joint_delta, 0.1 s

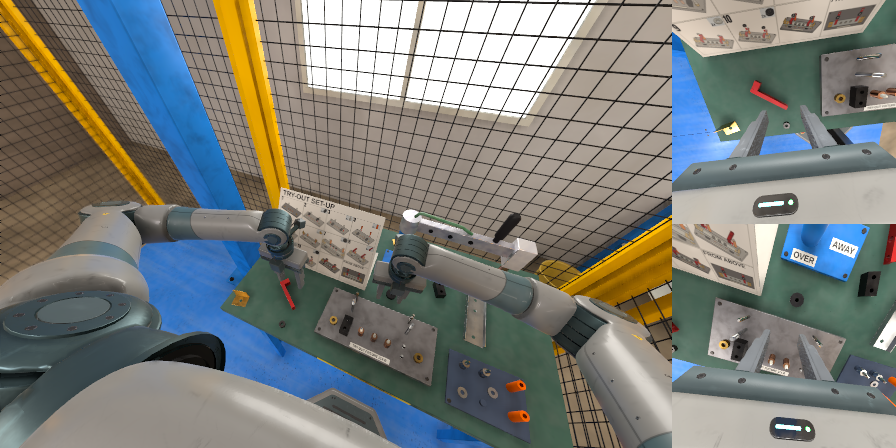R joints 58 18 -85 111 56 -94 81, 480 0 997, 7 2 -100, 15 -99 -1, 52. L joints 46 62 -72 132 60 -87 68, 403 305 1012, 1 0 -100, 0 -100 0, 60. Torso joints 939. Base. Camera 129 33 1667, 63 26 -73, 39 -92 0

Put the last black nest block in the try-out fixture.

R503566498459485575380500 L500500500500500500500500 B500500500
